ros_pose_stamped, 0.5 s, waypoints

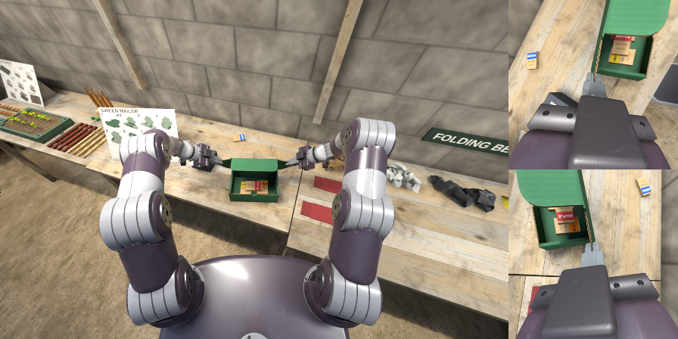R 573 -165 999, 32 60 -73, 93 -7 35, 2. L 581 167 1000, 29 -62 -73, -94 -4 -34, 2. Base. Head 0 51. Camera 18 0 1651, 62 0 -78, 0 -100 0
right_pose: {position: {x: 0.5726, y: -0.1647, z: 0.9994}, orientation: {x: -0.642, y: -0.674, z: -0.352, w: 0.096}}
right_gripper: {position: 0.0017}
left_pose: {position: {x: 0.5811, y: 0.1671, z: 0.9997}, orientation: {x: 0.629, y: -0.684, z: 0.351, w: 0.111}}
left_gripper: {position: 0.0017}
base: {forward: 0.0000, left: 0.0000, turn_left: 0.000}
head: {pan: 0.001, tilt: 0.899}

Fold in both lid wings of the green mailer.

right_pose: {position: {x: 0.5439, y: -0.1488, z: 0.9860}, orientation: {x: -0.785, y: -0.441, z: -0.431, w: 0.065}}
right_gripper: {position: 0.0000}
left_pose: {position: {x: 0.5550, y: 0.1525, z: 0.9881}, orientation: {x: 0.769, y: -0.467, z: 0.428, w: 0.084}}
left_gripper: {position: 0.0003}
base: {forward: 0.0002, left: 0.0002, turn_left: 0.000}
head: {pan: -0.001, tilt: 0.899}
